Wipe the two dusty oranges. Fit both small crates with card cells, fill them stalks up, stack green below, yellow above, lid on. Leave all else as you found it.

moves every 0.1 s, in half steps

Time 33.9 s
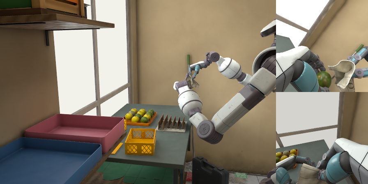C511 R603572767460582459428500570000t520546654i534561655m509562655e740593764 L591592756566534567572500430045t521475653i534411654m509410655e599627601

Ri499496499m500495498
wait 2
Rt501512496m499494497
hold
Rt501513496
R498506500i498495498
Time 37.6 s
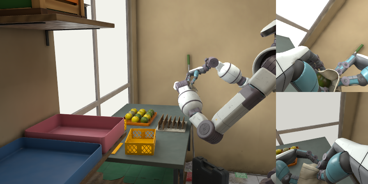C511 R601584765460582458428500570000t521546655i533561654m510562655e741599761 L591592756566534567572500430045t521475653i534411654m509410655e599627601

R485502513
R474488495
R479480477
R495488474
R515500487
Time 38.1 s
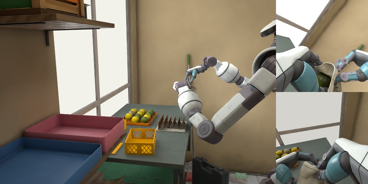C511 R597581763460582458428500570000t521546655i533561654m510562655e737598761 L591592756566534567572500430045t520475653i534411654m509410655e599627601

R524514503
R519520521
R507516520
R492502506
R486492489
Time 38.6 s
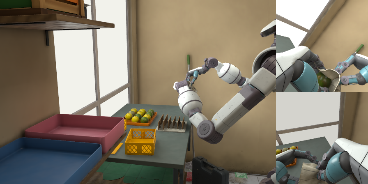C511 R599583765460581458428500570000t521546655i533561654m510562655e740599761 L591592756566534567572500430045t521475653i534411654m509410655e599627601

R488492488
Rt501516495m498493497
Rt501515495i499495498m498494497
Rt502516495
R500500500t501512497i499497499m499495498
